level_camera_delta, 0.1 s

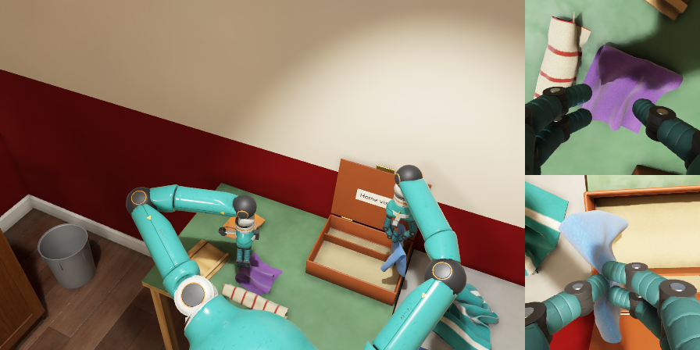R 417 1105 958, 4 100 -5, -90 5 43, 0, tips 0 -12 143, 12 0 145, -12 2 144. L -47 1216 965, 1 100 1, 17 -1 99, 33, tips 0 25 145, 12 -25 146, -12 -25 146. Base. Camera 1336, 0 66 75, 100 0 0

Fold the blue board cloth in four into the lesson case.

R521502488496500496501t500512495i500491496m500493496 L500500500500500500501t500500500i500499500m500500501
